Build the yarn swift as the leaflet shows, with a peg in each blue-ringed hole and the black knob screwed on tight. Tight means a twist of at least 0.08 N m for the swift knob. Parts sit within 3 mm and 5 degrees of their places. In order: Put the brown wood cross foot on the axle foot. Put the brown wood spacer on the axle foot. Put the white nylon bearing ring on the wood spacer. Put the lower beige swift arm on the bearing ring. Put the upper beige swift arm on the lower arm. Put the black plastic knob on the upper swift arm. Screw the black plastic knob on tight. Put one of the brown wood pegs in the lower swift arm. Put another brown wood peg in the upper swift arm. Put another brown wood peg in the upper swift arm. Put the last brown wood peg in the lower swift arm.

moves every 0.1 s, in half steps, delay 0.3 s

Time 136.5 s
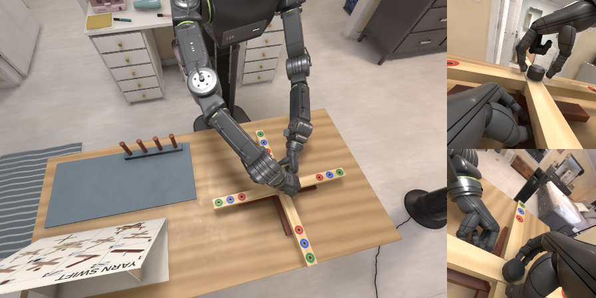C561 R553668308500600500600500498035t512515604i520563605m505563605r492533555l482533550e489614368 L553685325427557462454500589004t514473605i513449606m505463562r492466555l482467550e583652437

R496498505500558500500t501513497i500495499m500495498r500501499l500500499e399502478 Li499498500
R498498506499566497500t503526492i499488497m500490496r500500498l500500498 Lt494501500
R499500508501554498500t504535485i498483494m499485493r500500497
R502498507501534498500t505531487m499488495l501500498 Lt494501500
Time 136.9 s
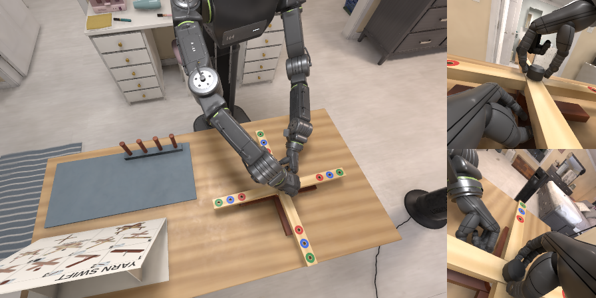C561 R553668309499600500600501491027t512518605i520559606m505558605r492533556l482533550e489614368 L553685325427557462454500589005t513474604i513449605m505463562r492466555l482467550e583652437

R502500505501516498500t506531487i497481494m500486495r500500498l501500498 Li499499500
Rt507528489i497483495m500487496r500500498
Rt508525491i498486496m500489496r500500498l500500498
Rt507521493i498489497m500492497r500500498l500500498
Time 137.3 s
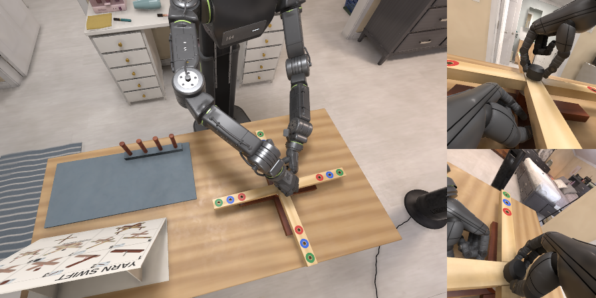C561 R553668309499600500594501465021t509523604i521558605m504555604r492534553l483533548e477612365 L553685325427557462454500589005t513473604i513448605m505463562r492466555l482467550e583652437

R501500504500502500500t507515496i498492498m500495498r500500498
R501500504500528500500t506510498i498494499m500498499r500500498l500500498
R501500504500568500500t506508499i499495499m500499500
R501500504500602500500t505508499r499501499l500501499
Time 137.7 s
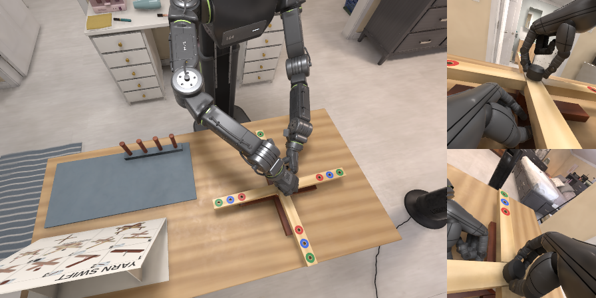C561 R553668309500600500593500463021t510522604i521557605m505554604r492533550l482533545e477612365 L553685325427557462454500589005t513473604i513448605m505463562r492466555l482467550e583652437

R502500505500626500500t504509498i499493498
R505500504498638499500t504510497m500498499r500501499
R506500502496646499500t504511497i499492498m500497499r500501499l500501499
R506498502494632498500t503507499i500495499m500498500
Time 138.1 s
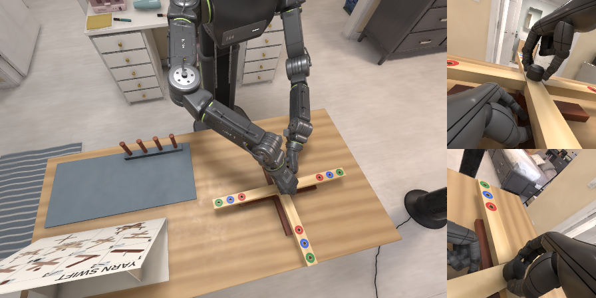C561 R552668309499600501574501433023t512521605i520558606m505555605r492534549l482534544e474609365 L553685325427557462454500589005t513473604i513448605m505463562r492466555l482467550e583652437

R504498501496590501500t501501500i500499500m500500501r500500501l500499500
R504498501496530501500t501500500i500501500m500501500r500499501l500499501
R504500501497460501500t501499500i500503500m500502500e481496495
R502500501500404500500t502499500i500503500m500503500
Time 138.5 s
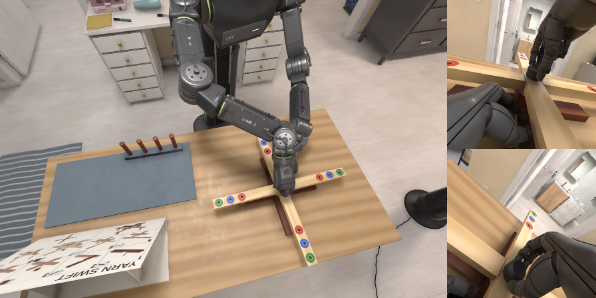C561 R553668310500600501510501401023t511520604i520558605m504555605r492535548l482535543e482607365 L553684325427557462454500589004t513473604i513448605m505463562r492466555l482467550e583652437

R501500503502370501500t501498500i500504500m500503500
R499498502500358500500t501495500i500504500m501506500r500500502l500500501
R498496499499360497500t501496500m501506500r500500503l501499503
R499494496498368495500t501498500i500501500r500499503l500499502 Lt494501500
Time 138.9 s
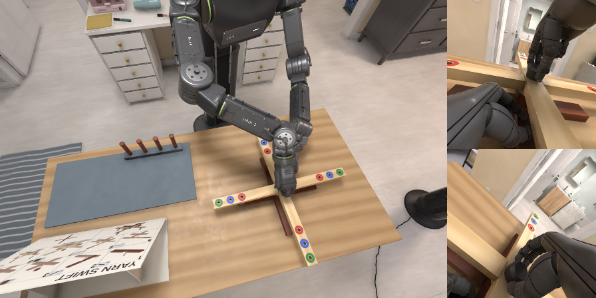C561 R553668310499600501530501404029t512518605i520561605m504558605r492534549l482534544e482607365 L553684325427557462454500589005t513473604i513448605m505463562r492466555l482467550e583651437

R499496496498388495500m500501500r500500502
R501498498498408493500r500500502l500500501
R502498501498424495500r500500502
R499500502499432497500l501500501
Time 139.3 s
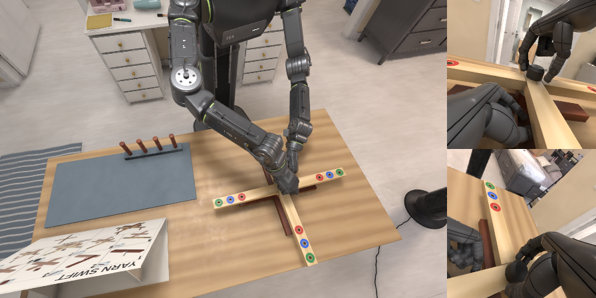C561 R553668310497600501586503450037t513515604i520564605m505564605r492533552l482533546e476610365 L553684325427557462454500589005t513473604i513448605m505463562r492466555l482467550e583651437

R499498502499440497500t500503500i500497500m500497500r500500502l500500503
R500500506501458498500t500505500i500495500m500495500l500500503
R502500507500482500500t500505500i500495500
R500500506499514502500t500504500i500495500m500495500 Lt494500500
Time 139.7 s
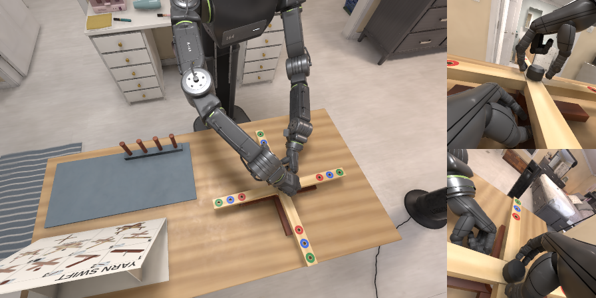C561 R553668309499600500599501486036t513515604i520564605m505564605r492533554l482533547e484614367 L553684325427557462454500589005t513473604i513448605m505463562r492466555l482467550e583651437

R499498504499542502500t500501500i500496500m500496500
R496498505500560500500t501509498i499496499m500497499l500500499e399500478
R498500506501572498500t502521494i498490497m500492497r500501498l501500498
R498500506501588498500t504532487i498484494m500488494r500500497
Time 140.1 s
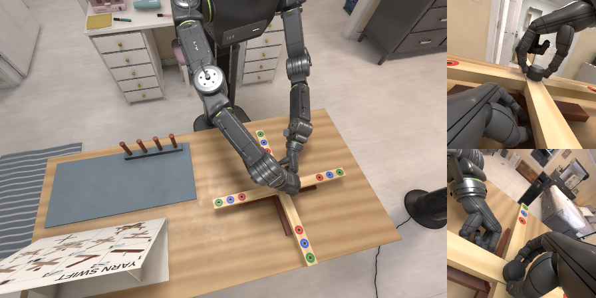C561 R553668309499600500600501498027t513519605i520558606m505558605r492533555l482533550e493613369 L553684325427557462454500589005t513473605i513448605m505463562r492466555l482467550e583651437

R500500506501606498500t504530488l501500498
R502500507499624497500i498482494m499488495r500500498l500500498e479468494
R504500508499638497500t504528489i497484495r500500498l500500498
R505498504497646497500t505525491i497485496m500490496r500500498l500500498 Lt494501500
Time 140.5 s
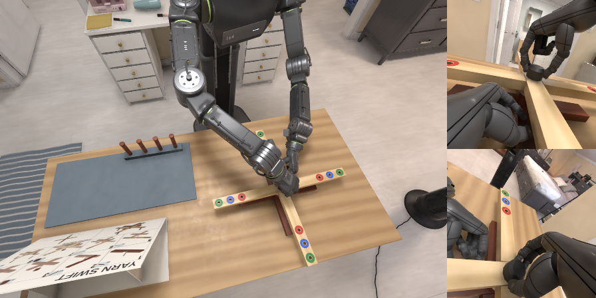C561 R553668309498600500591502458021t512522604i520557605m505555604r492534553l483533548e478612365 L553684325427557462454500589004t513473605i513448605m505463562r492466555l482467550e583652437

R504498501497650497500t505520493i498488497m500492497e582494509
R504498501494624498500t503510498i500494499m500496499
R504498501t500501500i501500500m499500500r500500501l500500501
R504498501497508501500t500499500i500501500m500501500
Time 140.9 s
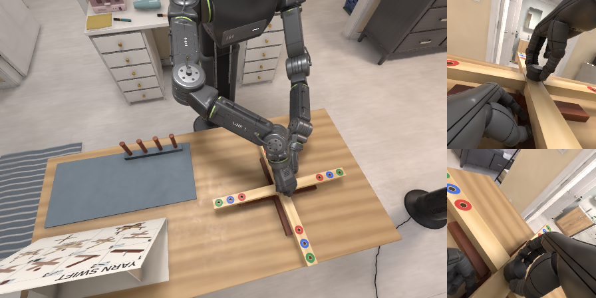C561 R553668310499600502539502408021t510522604i520557605m505555604r492533551l482533546e477607365 L553684325427557462454500589004t513473605i513448605m505463562r492466555l482467550e583651437

R502500501499440502500i500502500m500502500e462496495 Lt494502500i500500501
R500500500500390500500t502499500i500503500m500502500
R499500502500364500500t502498500i500504500m500503500
R497498501501358498500t502495500i500504500m501506500r500500501l500500501
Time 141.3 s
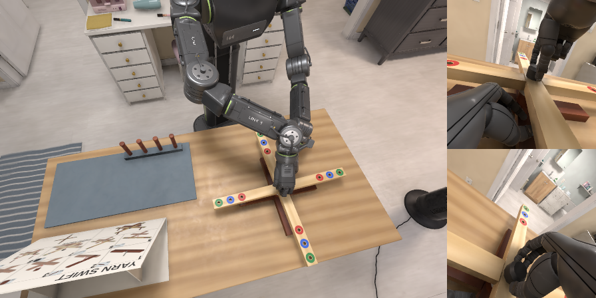C561 R553668310500600500505500400025t509519604i520558605m504557604r492533551l482533546e485607366 L553684325427557462454500589004t513473605i513448605m505463562r492466555l482467550e583652437

R498496499499362497500t502496500m501507500r500500503 Li499499500
R499494496498374495500m501505500l500500502
R499496496498396495500m501501501r500501503 Li499499499
R501498498498418493500
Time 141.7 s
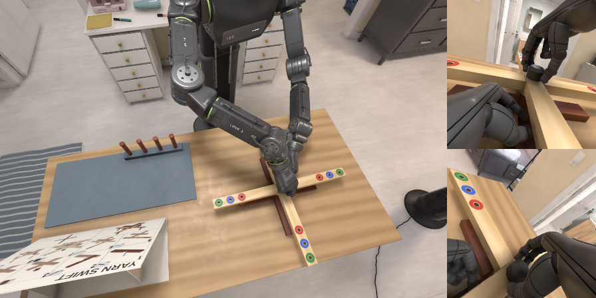C561 R553669310498600502568503427033t511516604i520563605m504562605r492533552l482533547e476607365 L553684325427557462454500589004t513473605i513449606m505463562r492466555l482467550e583652437

R501500503499434496500l500500502
R501500503499442497500m500499500
R502498501500444500500i499499500
R501500504501456498500t500505500i499495500m500495500
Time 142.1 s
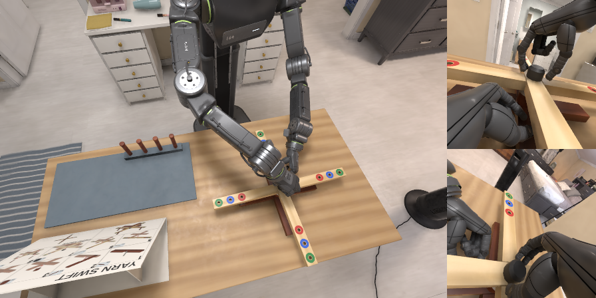C561 R553668309499600500596501474036t512515604i520563605m505564605r492534555l482533549e479613366 L553685325427557462454500589004t514473605i513449605m505463562r492466555l482467550e583652437

R501500509501474498500m500495500
R499498508500504500500i500495500m500495500
R496498505499534502500t501500500i500499500m500499500
R496498505499554502500t502511498i500495499m500495498r500500499l501500499e399502478 Lt493502499
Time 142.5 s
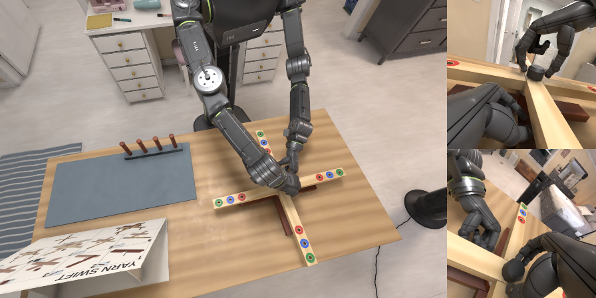C561 R553668309500600500600500501031t512517604i520561605m505561605r492534556l482533550e493613369 L553685325427557462454500589004t514473605i513449605m505463562r492466555l482467550e583652437

R498500506500566500500t502519495i499491497m500492497r499500497l501500498
R498500506501578498500t503526491i498486495m499489495
R500500506501596498500t503528490i498484495m499489496l501500498
R502500507501614498500t504530488i498483494m499488495r500500498l500500498 Li499499501
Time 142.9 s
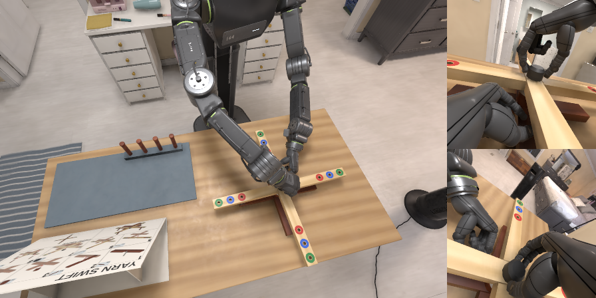C561 R553668309499600500599501485025t512520604i520559606m505557604r492534555l482533550e486614367 L553685325427557462454500589005t513473604i513449605m505463562r492466555l482467550e583652437

R502498507499630497500t505531487i498482494m500488495r500500498e498470495
R502498505498632495500t505532486i497480493m500485494r500500498l500500498
R504498501495600496500t505529488i498481494m500487495r500500498 Lt494502500i499498500
Rt505527490i498483495m500488496r500500498l501501498
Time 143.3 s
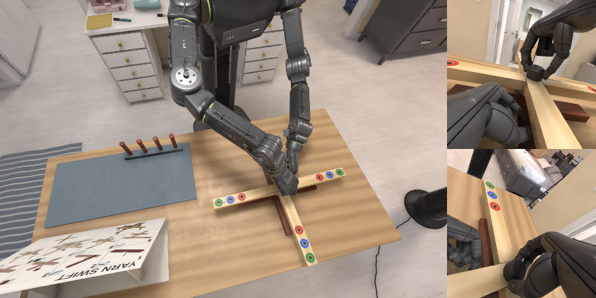C561 R553669309498600501583502444022t511522604i520558605m505555604r491534552l483533547e475609365 L553685325427557462454500589005t513473604i513449605m505463562r492466555l482467550e583652437

Rt506524492i498484496m500490497r500501498
Rt506522493i498488497m500491497r500501498l500501498
Rt506518494i498489497m500493497 Lt494502501
Rt505515496i499491498m500495498r500501498
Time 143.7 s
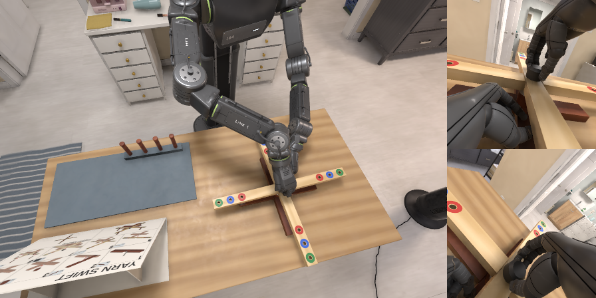C561 R553668309500600500538500407022t509522604i520557605m505555604r492534550l482534545e478607365 L553684325427557462454500589005t513473604i513449605m505463562r492466555l482467550e583652437

R503498503500512500500t505511498i499493498m500497499l500501499
R503500503502550501500t505511498r500501499 Lt494502500
R503500503503584499500t503508499i499495499m500498500
R505500504500576500500t501503500i500499500m500499500l500499500
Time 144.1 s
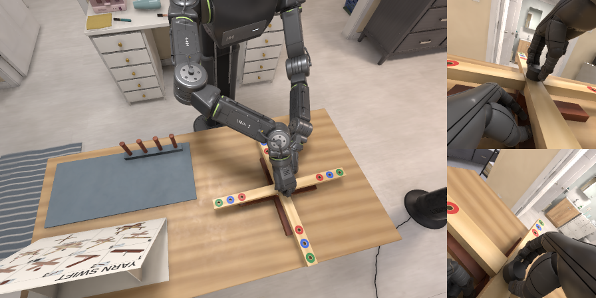C561 R553668309500600499535500406023t510520604i520557606m505555604r492535548l482534543e478607365 L553684325427557462454500589004t513473605i513448605m505463562r492466555l482467550e583652437

R505500504500536500500t500500499i500501500m500501500r500499500e538500505
R505500504500468500500t500500499i500502500m500501500l500499501
R501500503500412500500t501499500i500502500m500502500
R499500502500374500500t502498500i500503500m500502499 Lt494502500
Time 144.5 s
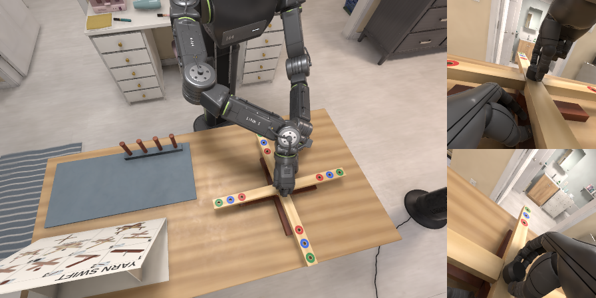C561 R553668309500600500502500400025t510519604i520558606m505555605r492536547l482535543e484608366 L553684325427557462454500589004t513473605i513448605m505463562r492466555l482467550e583652437

R497500501500360500500t502495500i500505500m500506499r500500501l501500501
R498496499499360497500t502497500m500506500r500499503
R499494497499366497500m501506501r500499506l501499504
R499494496498386495500m500502501l500499504
